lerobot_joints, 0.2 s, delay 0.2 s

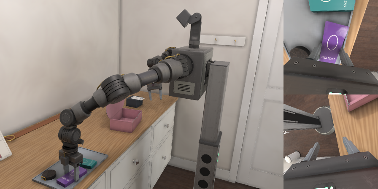R joints 89 49 -107 124 -65 8 76, 360 -243 160, -25 26 -93, 97 0 -26, 76. L joints 75 65 -119 57 -49 16 -9, 417 689 27, 0 0 -100, -99 15 0, 56. Torso joints 873. Base. Camera -240 1421 708, 38 -88 -28, -91 -41 4
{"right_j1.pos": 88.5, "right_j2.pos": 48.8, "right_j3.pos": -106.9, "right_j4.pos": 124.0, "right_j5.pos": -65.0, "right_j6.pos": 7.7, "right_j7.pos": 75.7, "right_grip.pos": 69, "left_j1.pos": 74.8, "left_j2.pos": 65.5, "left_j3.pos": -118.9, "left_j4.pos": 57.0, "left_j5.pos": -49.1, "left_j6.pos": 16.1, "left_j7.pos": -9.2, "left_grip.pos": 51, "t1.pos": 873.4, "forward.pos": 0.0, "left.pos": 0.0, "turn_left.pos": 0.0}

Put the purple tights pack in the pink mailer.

{"right_j1.pos": 88.5, "right_j2.pos": 48.9, "right_j3.pos": -106.9, "right_j4.pos": 124.1, "right_j5.pos": -65.0, "right_j6.pos": 7.6, "right_j7.pos": 75.7, "right_grip.pos": 69, "left_j1.pos": 82.1, "left_j2.pos": 69.5, "left_j3.pos": -118.2, "left_j4.pos": 63.0, "left_j5.pos": -56.1, "left_j6.pos": 12.8, "left_j7.pos": -10.4, "left_grip.pos": 42, "t1.pos": 873.5, "forward.pos": 0.0, "left.pos": 0.0, "turn_left.pos": 0.0}
